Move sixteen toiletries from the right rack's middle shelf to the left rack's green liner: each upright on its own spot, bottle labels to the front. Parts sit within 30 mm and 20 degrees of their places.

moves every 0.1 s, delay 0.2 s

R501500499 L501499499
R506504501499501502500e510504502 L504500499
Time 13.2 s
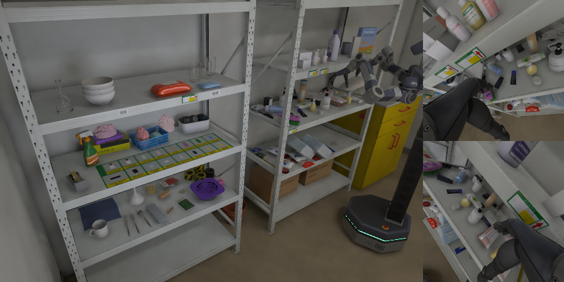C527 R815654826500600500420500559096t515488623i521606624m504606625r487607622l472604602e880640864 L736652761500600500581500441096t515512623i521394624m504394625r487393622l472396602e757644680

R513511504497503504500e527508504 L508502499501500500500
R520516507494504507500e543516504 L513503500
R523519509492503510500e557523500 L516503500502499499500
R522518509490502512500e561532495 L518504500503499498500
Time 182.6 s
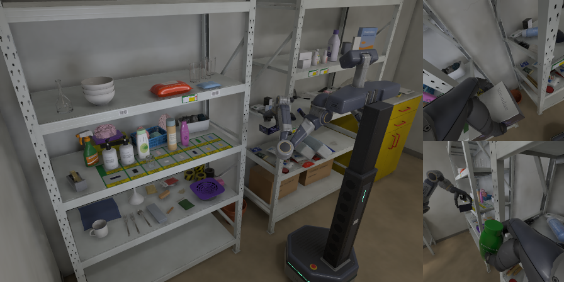C527 R693692731463569438408478531029t516526624i524570625m506570625r490543556l478542551e780711713 L600692676515598509553500415076t515498624i524406625m506407626r490458560l478460555e602691590

B498552499
B498549499
B498546500
B498543500
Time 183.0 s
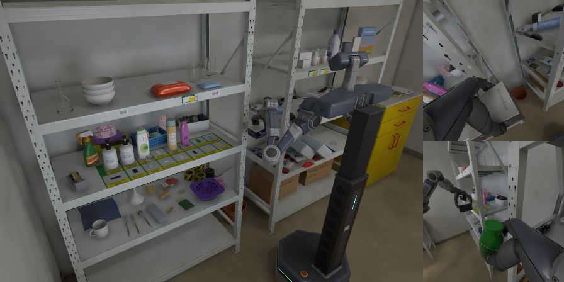C527 R673692717463569438408478531029t516526624i524570625m506570625r490543556l478542551e760711699 L580692662515598509553500415076t515498624i524406625m506407626r490458560l478460555e581691576

B498539500
B498535500
B499531500
B499528499
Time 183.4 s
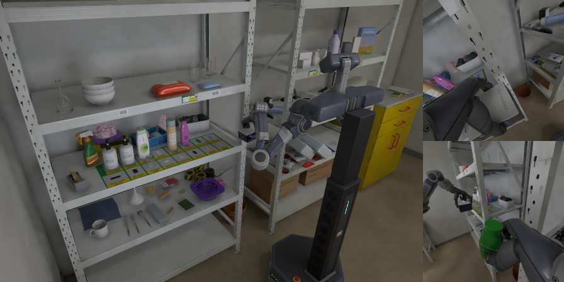C527 R659692708463569438408478531029t516526624i524570625m506570625r490543556l478542551e744711688 L566692653515598509553500415076t515498624i524406625m506407626r490458560l478460555e565691565

B499524499
B499519500
Rt502523493 B499515500
B499511500
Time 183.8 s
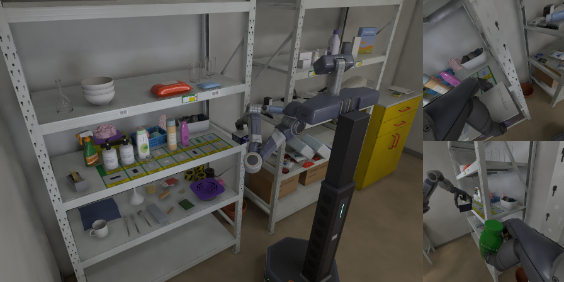C527 R648692700463569438408478531029t516526624i524570625m506570625r490543556l478542551e734711680 L555692645515598509553500415076t515498624i524406625m506407626r490458560l478460555e555691558

B500506500
B500502500
B500504500
B500510500
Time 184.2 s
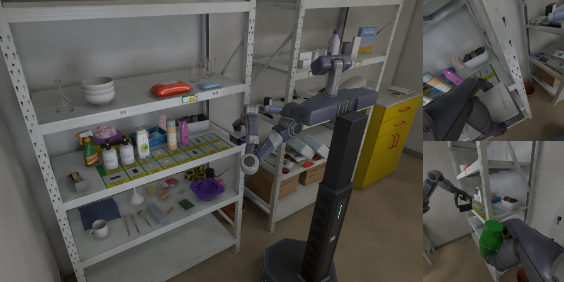C527 R645692697463569438408478531029t515526624i524569625m506570625r490543556l478542551e730711678 L551692643515598509553500415076t515498624i524406625m506407626r490458560l478460555e551691555

B500517500
B500524500
B499530500
B499535501
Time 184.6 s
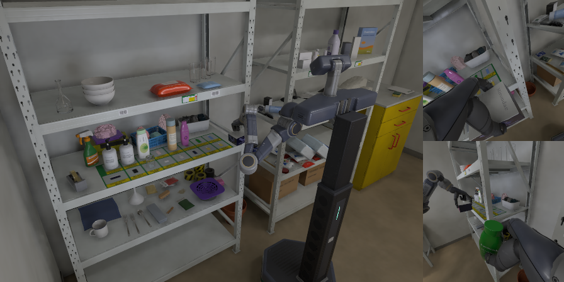C527 R642692696462569438408478531029t515526624i524569625m506570625r490543556l478542551e726711675 L548692641514599509553500415076t515498624i524406625m506407626r490458560l478460555e547691553

B499541501
B499546500
B499550500
B499554500
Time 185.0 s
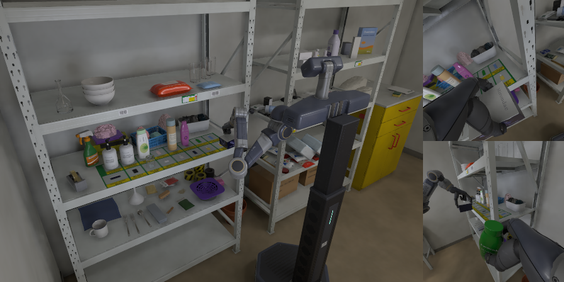C527 R627692686463569438408478531029t515526624i524569625m506570625r490543556l478542551e713711667 L533692631515598509553500415076t515498624i524406625m506407626r490458560l478460555e534691544

B499558500
B499560500
Rt504524492i498486496 B499563501
B499565501
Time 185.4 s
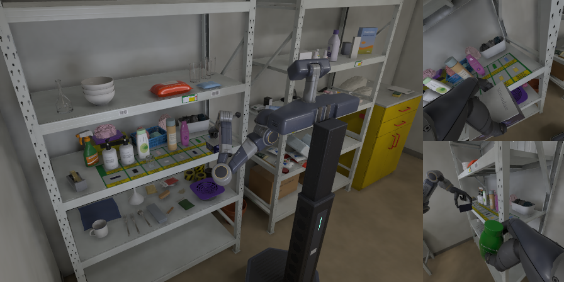C527 R606692672462569438408478531029t515526624i524569625m506570625r490543556l478542551e693711654 L512692618515598509553500415076t515498624i524406625m506407626r490458560l478460555e514691531

B499566500
B499565500
B498565500
B498564501
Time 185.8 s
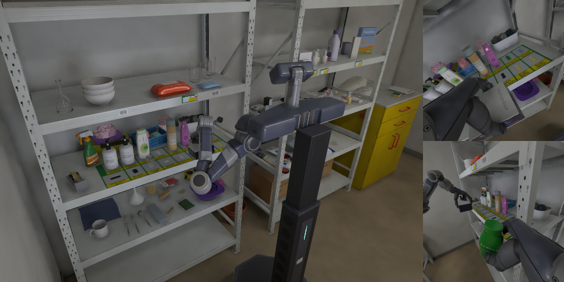C527 R584692658463569438408478531029t516526624i523570625m506569625r490543556l478542551e669711638 L491692603515598509553500415076t515498624i524406625m506407626r490458560l478460555e490691515

B499563501
B499561500
B499558500
B499554500
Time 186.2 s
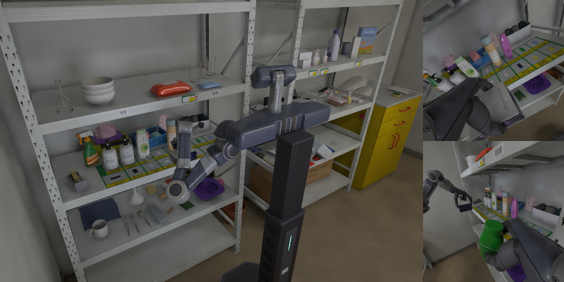C527 R557692640463569438407478531029t516526624i523570625m506569625r490543556l478542551e644711623 L464692585515598509553500415076t515498624i524406625m506407626r490458560l478460555e466691499

B499549500
B499545500
B499540501
B499535501
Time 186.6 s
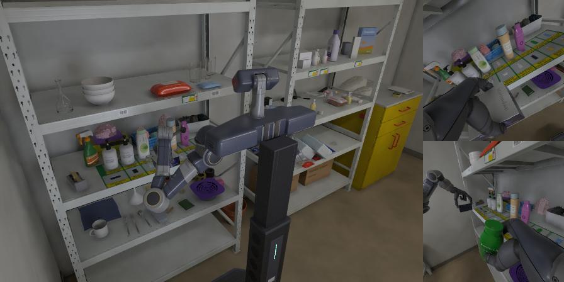C527 R537692627463569438407478531029t516526624i523570625m506569625r490543556l478542551e624711609 L443692572515598509553500415076t515498624i524406625m506407626r490458560l478460555e446691486

B500529500
Rt502524492 B500522500
B500516500
B500510500
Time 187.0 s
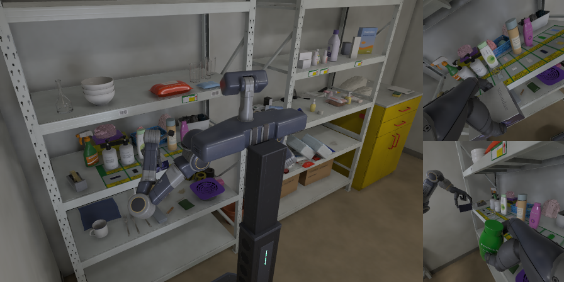C527 R524692619463569438407478531029t516526624i523570625m506569625r490543556l478542551e611711601 L431692564515598510553500415076t515498624i524406625m506407626r490458560l478460555e432691477

hold
hold
hold
hold
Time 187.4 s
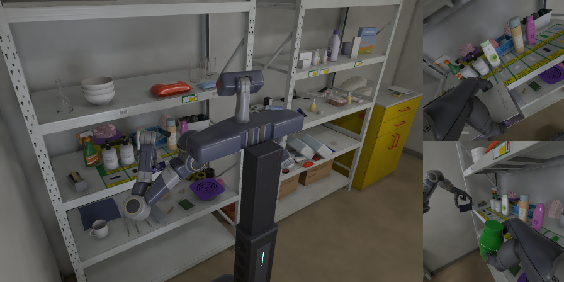C527 R522692618463569438407478531029t515526624i523569625m506569625r490543556l478542551e606711598 L428692562515598509553500415076t515498624i524406625m506407626r490458560l478460555e428691475

hold
hold
hold
hold
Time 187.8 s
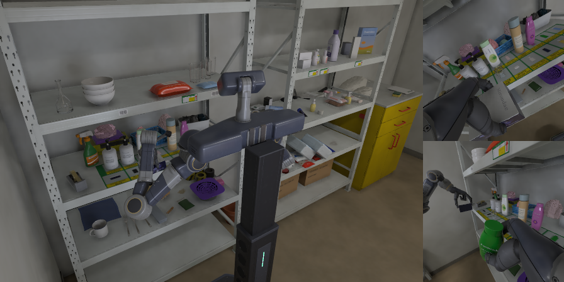C527 R522692618463569438407478531029t515526624i523569625m506569625r490543556l478542551e607711598 L429692563515598509553500415076t515498624i524406625m506407626r490458560l478460555e428691474

hold
hold
hold
hold
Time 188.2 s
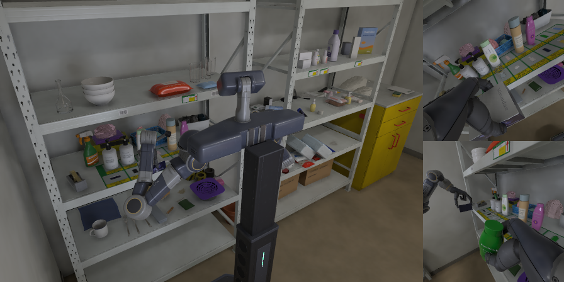C527 R522692618463569438407478531029t515526624i523569625m506569625r490543556l478542551e607711598 L429692563515598509553500415076t515498624i524406625m506407626r490458560l478460555e428691474

hold
hold
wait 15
R495500509500502499500 L493501503
R488500520501503498500 L485504507500500501500
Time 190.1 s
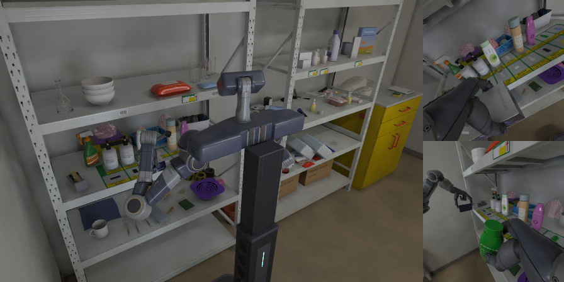C527 R522692618463569438407478531029t515526624i523569625m506569625r490543556l478542551e607711598 L429692563515598509553500415076t515498624i524406625m506407626r490458560l478460555e428691474

R482500530501506497500 L477508510499500503500
R478501537502509496500 L472509513498500504500
R476501539503512494500e494481527 L468510515498500506500
R475501540504515493500e494479527 L465511515498501508500
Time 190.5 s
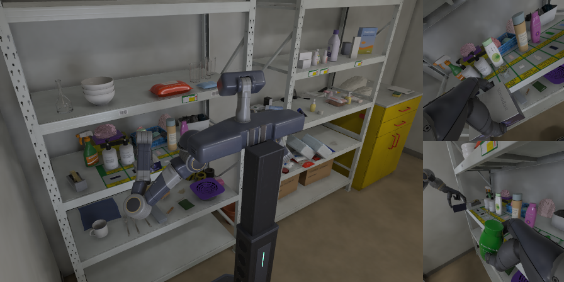C527 R516693628462571441409481537029t515526624i523569625m506569625r490543556l478542551e605708605 L421695566512599508553500415076t515498624i524406625m506407626r490458560l478460555e428691476

R475502541505516492500e491480525 L463512514498500506500
R475504541504516492500e487481524 L463513514
R474506542502515493500e483481523 L463514514
R475507543501514494500e480481522 L462514514
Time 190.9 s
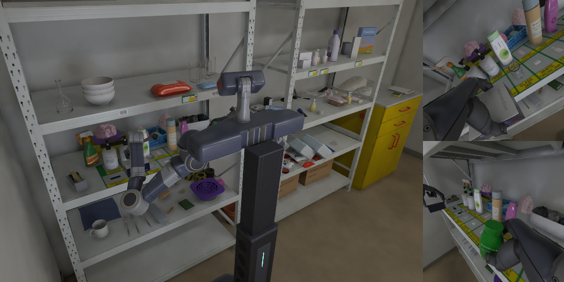C527 R504694648459579454417489555029t515526624i523570625m506570625r490543556l478542551e602699617 L404700574505600505553502415076t515498624i524406625m506407626r490458560l478460555e424690481

R476507545500514495500e478481521 L463512514501500500500
R478506546500513495500e475480520 L465511514
R481504545500511495500e473478519 L468510514501500500500
R483503543500510496500e472479516 L472510513
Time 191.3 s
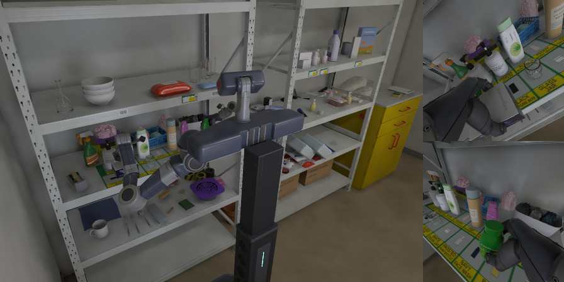C527 R493698668458583462429497571029t515526624i523570625m506570625r490543556l478542551e593690627 L387707581505600505553501415076t515498624i524406625m506407626r490458560l478460555e421689487

R485503540500509497500e472481513 L476510511
R488504536500508497500e473481511 L479511509500500501500
R491506530501508496500 L486514506
R493509523501507497500 L492515503
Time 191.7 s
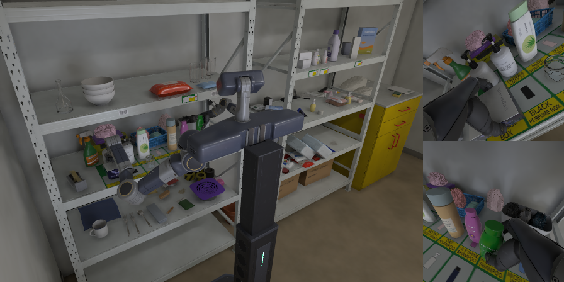C527 R485701687459585467440502580029t515526624i523570625m506570625r490543556l478542551e581681634 L374713587506600505553501415076t515498624i524406625m506407626r490458560l478460555e418687494

R497513514 L497515501
R500515506 L500512499
R501514501501501500500 L502509499
R502510500 L502507499
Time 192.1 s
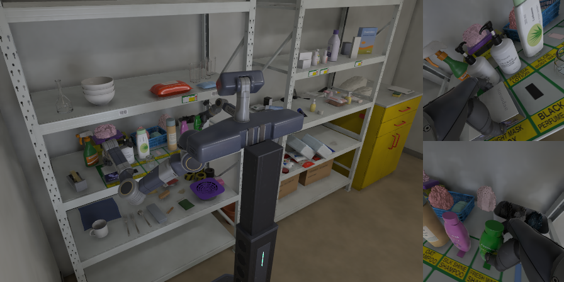C527 R482706696460587470446504584029t515526624i523570625m506570625r490543556l478542551e573677636 L370720588505600505553501415076t515498624i524406625m506407626r490458560l478460555e418688497

R502504499
hold
Li500504501
hold
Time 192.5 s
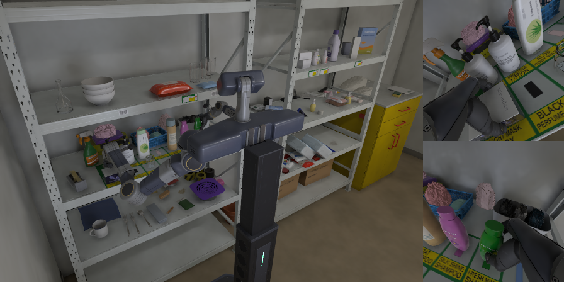C527 R482710697459587471446503584029t515526624i523569625m506570625r490543556l478542551e572679635 L371722588505600505553502415076t515498624i524406625m506407626r490458560l478460555e419690497

hold
R501501499
R501502499
R501503499
hold
hold
R502503499
hold
hold
R501503499
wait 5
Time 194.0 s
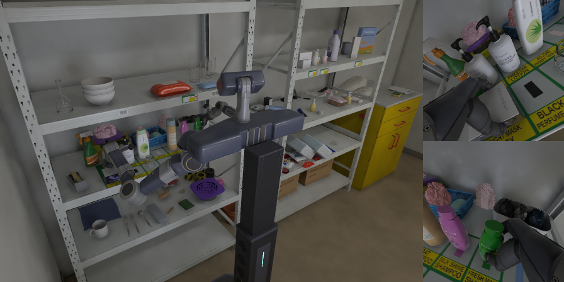C527 R482710696459587472446502584029t516526624i524569625m506569625r490543556l478542551e572680635 L371722588505600505553502415076t515498624i524406626m506407626r490458560l478460555e419690497

hold
hold
R501499500500500500500
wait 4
R501499499
hold
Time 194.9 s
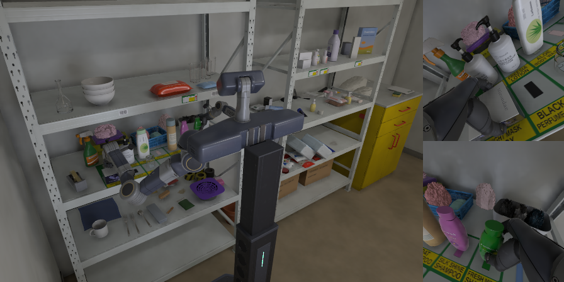C527 R481710697459587471446503584029t516526624i523569625m506569625r490543556l478542551e572680635 L370722588505600505553502415076t515498624i524406626m506407626r490458560l478460555e419690497

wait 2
Rt500515496i499491498m500494499 L501500499t500496501i500503501
Rt500503500i500498500m500499500 Lt500502501i500498501m500497500r500500502l501500502
Rt500499500i500501500m500501500 Lt500510500i500491500m500490500r500501504l501501504
Rt501498500i500503500m500502500 Lt501512499i500489499m500487500r500501505
Rt501497500i500504500m500504500 Lt501510498i500492498r500501503l500501503
Rt500494500i500506500m500506500r500499501l500499501 Lr500500502
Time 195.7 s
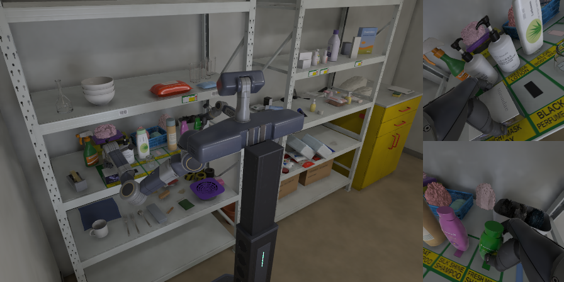C527 R481710697459587471446502584031t515524624i524570625m506570625r490543556l478542551e572679635 L371722588505600505553502415085t514503625i524402626m506404626r490459562l479460557e419690497

Rt500490500i500508500m500509500r500499502 Lt500501500i500499500r500500501
Rt499492500r500498506l500499504
Ri500504500r500499504l501497505
Rl501498506
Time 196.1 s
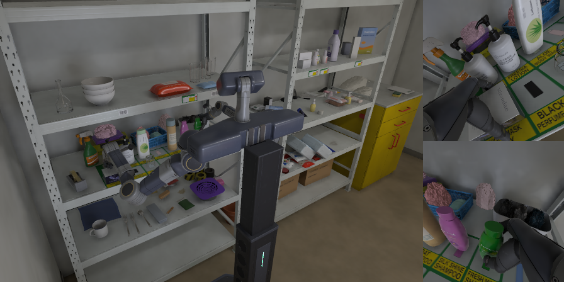C527 R481710697459587471446503584044t516518624i524577625m506577625r490542557l478541551e572680635 L370723588505600505553502415096t515512623i524394624m506394626r490460566l479461559e419690497

Rr500498503
Rr500498503l500501503
R502498499r500499503l500500502 L501497499
R504494500 L501493499
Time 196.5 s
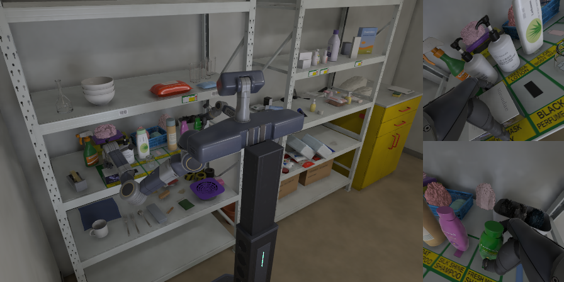C527 R481710697459587471446503584053t515513624i524581625m506581626r490540562l479539557e572680635 L370723588505600505553502415096t515511623i524395624m506394626r490460566l479461559e419690497

R506489501r500501501 L501487499
R507486501500502500500r500501501 L501482498
R508487502500506500500r500501501 L503480498500501500500
R511494503501510500500 L506480498501503501500
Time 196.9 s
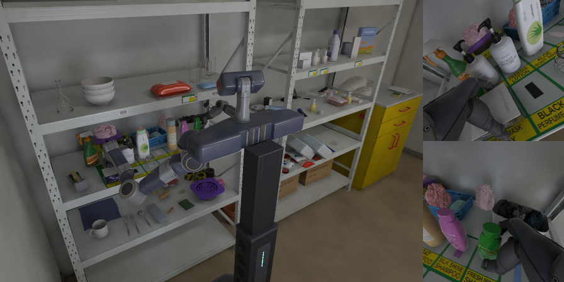C527 R482708697459587472446502584053t515513624i524581625m506581626r490539565l478539559e573679635 L370720588505600505553502415096t515511623i524395624m506394626r490460566l479461559e419689497

R513502503502514501500 L511479498502506502500
R515511502503517501500 L519480498503508503500
R519517500504517500500 L529482498503510503500e503501490
R523519497505517500500 L536485497503512504500e505504488
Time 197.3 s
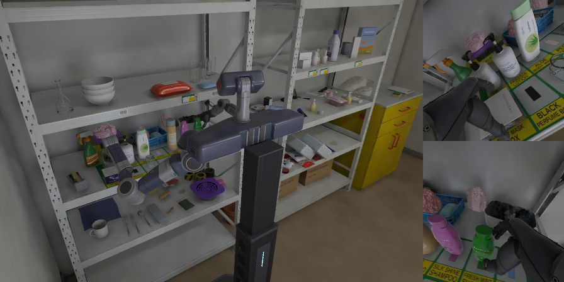C527 R486705699455587479459501591053t515513624i524581625m506581626r490540566l478539559e578680635 L372711588504600506548504413096t515511623i524395624m506394626r490460566l479461559e418687496

R526517491504518501500 L540487497504512504500e507508488
R531509482503518502500e526522482 L542489498504512503500e509510490
R535499474503516502500e528521478 L543490497504513503500e509510492
R536488468501514503500e526520477 L543491497504513504500e509510492
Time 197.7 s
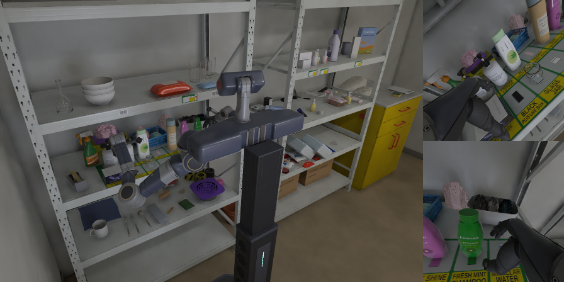C527 R496713698451587498486495599053t515513624i524581625m506581626r490540566l478539559e588689629 L387704587499599511533511406096t515511623i524395624m506394626r490460566l479461559e420689490

R535480464500512504500e523516478 L543492497504513504500e509510493
R533476464499509504500e521512480 L543493497504513504500e509509494
R532475464498508504500e518509482 L543493497504513504500e508508495
R533474466497508504500e517506483 L543493498504513503500
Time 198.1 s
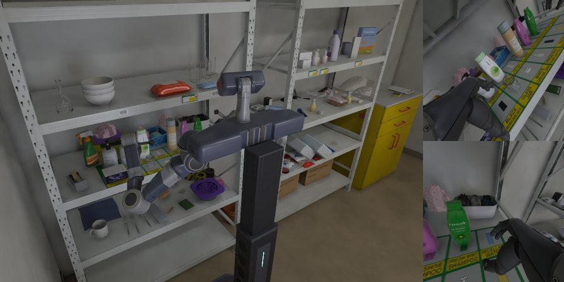C527 R511708686448584512508491599053t515513624i524581625m506581626r490540566l478539559e600698618 L406700586496598518513519403096t515511623i524395624m506394626r490460566l479461559e425694486

R535474468497508505500e517504483 L542493498504513503500
R538476470497509505500e517504483 L542493498504514504500
R542477473497509504500e517503483 L542493498503514504500
R544478477498508503500e517500483 L541492499503512503500
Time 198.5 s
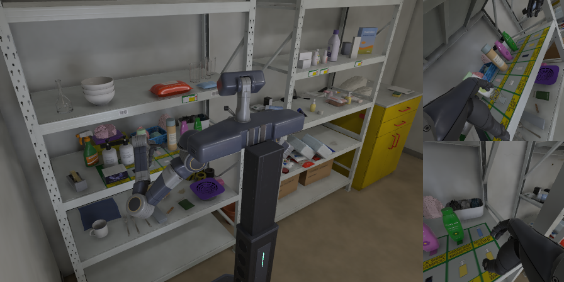C527 R525696671443580517522495597053t515513624i524581625m506581626r490540566l478539559e608702610 L424697585494597525492525404096t515511623i524395624m506394626r490460566l479461559e429698484

R544479479499507502500e518498482 L540492499503511503500
R542480481499505501500 L536494499503509502500
R537483483499503500500 L531495499502507501500
R529486486 L524495499501505501500
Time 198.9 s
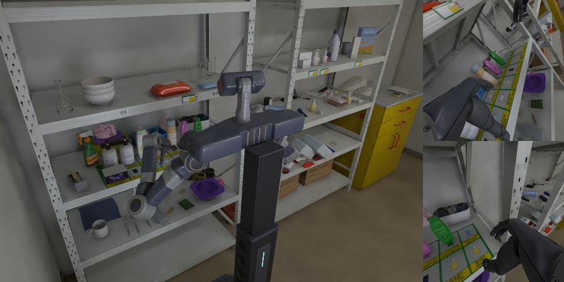C527 R544686661441577524536498593053t515513624i524581625m506581626r490540566l478539559e616703601 L443694585494595531472528408096t515511623i524395624m506394626r490460566l479461559e429699485

R520490490 L517496499501503501500
R509495495
hold
L500500499
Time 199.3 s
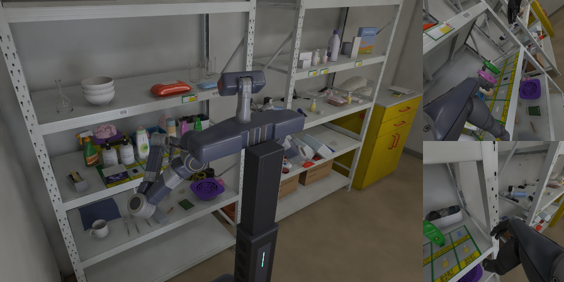C527 R557680655442577525538499592053t515513624i524581625m506581626r490540566l478539559e621702595 L454692585494594534464530412096t515511623i524395624m506394626r490460566l479461559e428699487

L500500499
hold
hold
hold
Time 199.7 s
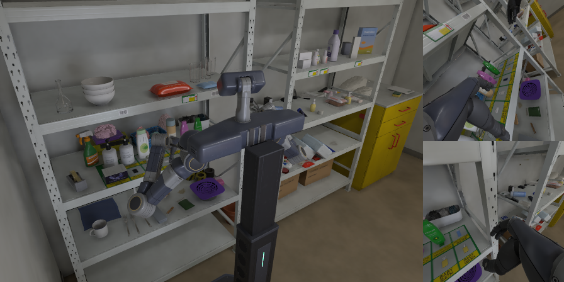C527 R557680654442578525538499592053t515513624i524581625m506581626r490540566l478539559e621702595 L454692585495594534464530412096t515511623i524395624m506394626r490460566l479461559e428699487

L499499499
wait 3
L501500498 B500498500
B500494500
B500489500
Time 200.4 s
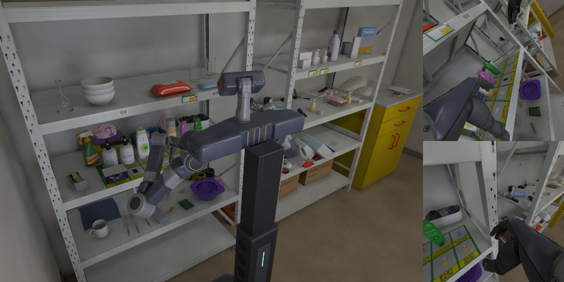C527 R557680654442578525538499592053t515513624i524581625m506581626r490540566l478539559e621702595 L454692585495594534464530412096t515511623i524395624m506394626r490460566l479461559e428699487

R503500500 B499483500
L503499501 B499478500
B500473500
B500469500
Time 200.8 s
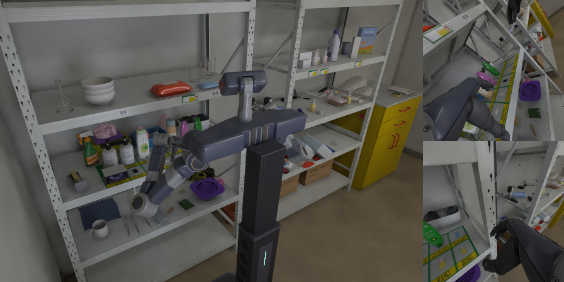C527 R559680656442578525538499592053t515513624i524581625m506581626r490540566l478539559e625702597 L456692587495594534464530412096t515511623i524395624m506394626r490460566l479461559e432700490

B499465500
B499461500
B499457500
B499453500
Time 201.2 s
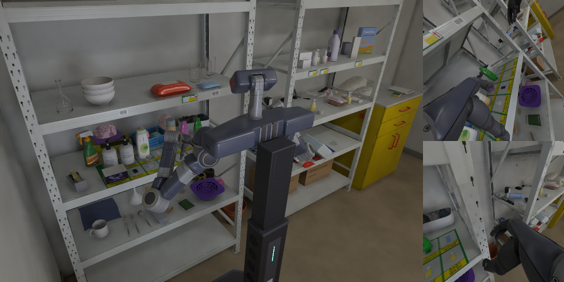C527 R572680664442578525538499592053t515513624i524581625m506581626r490540566l478539559e637702604 L469692595495594534464530412096t515511623i524395624m506394626r490460566l479461559e444699497

B499449500
B499445500
B499443500
B499440501
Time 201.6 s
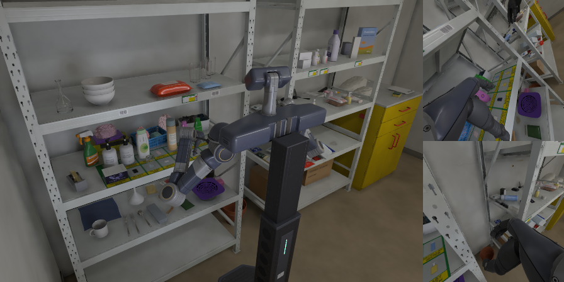C527 R590680674442578525538499592053t515513624i524581625m506581626r490540566l478539559e655702615 L487692605495594534464530412096t515511623i524395624m506394626r490460566l479461559e462699507

B498438501
B498436500
B499435500
B499434500
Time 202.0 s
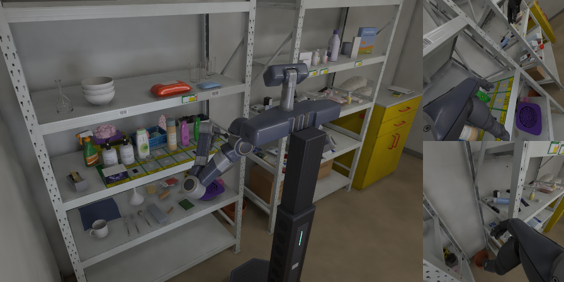C527 R613680688442578525538499593053t515513624i524581625m506581626r490540566l478539559e677702629 L510692619495594534464530412096t515511623i524395624m506394626r490460566l479461559e485699521

B498433500
B498432500
B499432500
B499432500
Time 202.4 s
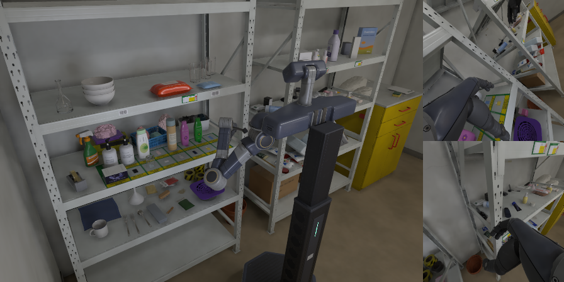C527 R635680702442578525538499592053t515513624i524581625m506581626r490540566l478539559e703702644 L532692632495594534464530412096t515511623i524395624m506394626r490460566l479461559e510699536

B498433500
B498435500
B499436500
B499438500
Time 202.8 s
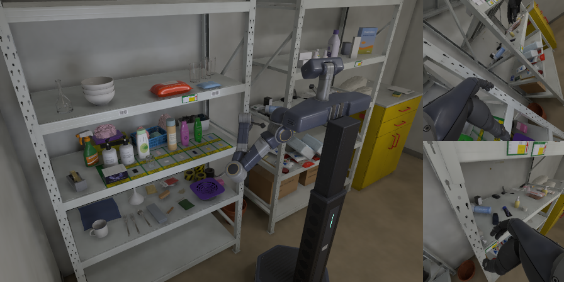C527 R665680719442578525538499593053t515513624i524581625m506581626r490540566l478539559e729702660 L562692650494594534464530412096t515511623i524395624m506394626r490460566l479461559e536699552

B499440501
B499443500
B499445500
B498449500
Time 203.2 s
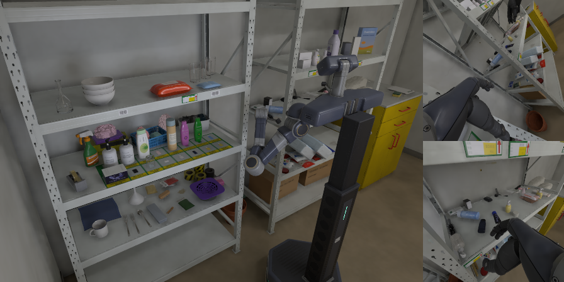C527 R689680734442578525538499593053t515513624i524581625m506581626r490540566l478539559e753702674 L586692664494594534464530412096t515511623i524395624m506394626r490460566l479461559e560699566

B499452500
B499456500
B499460500
B499464500
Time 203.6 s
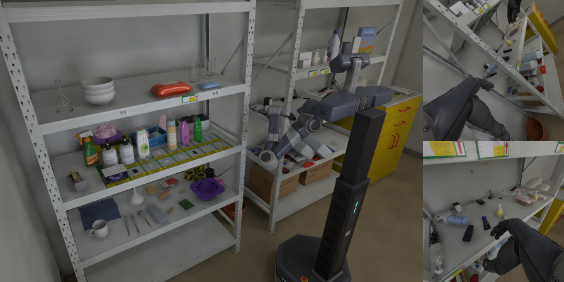C527 R709680746442578525538499593053t515513624i524581625m506581626r490540566l478539559e773702686 L606692676494594534464530412096t515511623i524395624m506394626r490460566l479461559e580699578

B499469500
B499474500
B500478500
B500483500
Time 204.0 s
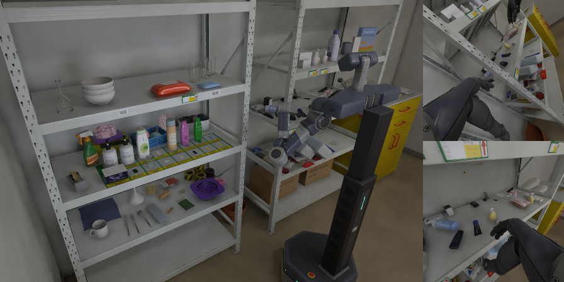C527 R723680754442578525538499593053t515513624i524581625m506581626r490540566l478539559e787702695 L620692685494594534464530412096t515511623i524395624m506394626r490460566l479461559e594699587

B500488500
B500493500
hold
B500497500
